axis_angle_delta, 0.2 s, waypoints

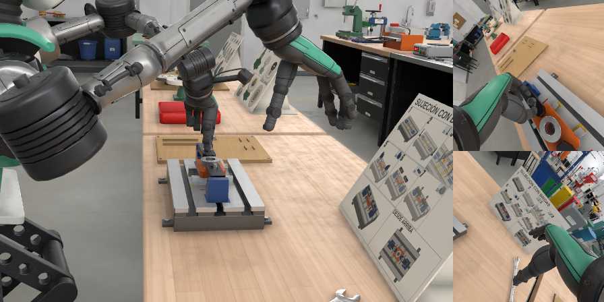R 467 -401 257, 0 1 -100, 100 0 0, 96, tips 15 -12 123, 21 106 124, 4 106 125, -13 107 122, -28 104 102. L 489 41 105, 1 -2 -100, -47 -88 1, 16, tips 15 -25 124, 15 -70 126, 6 -43 74, -10 -41 66, -21 -39 59. Base. Camera 32 -1099 437, 39 88 -27, 92 -39 4

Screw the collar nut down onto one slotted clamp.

right position: 0.0 0.1 0.1; rotation: -0.81 -0.39 -0.44 0.5
left position: 0.0 0.0 0.1; rotation: 0.01 0.02 1.00 19.7; gripper: 1.6; thumb: 0.0 0.0 0.0; index: 0.0 0.1 0.0; middle: 0.0 0.0 -0.1; ring: 0.0 0.0 0.0; little: 0.0 0.0 -0.1
base: 0.0 0.0 0.0
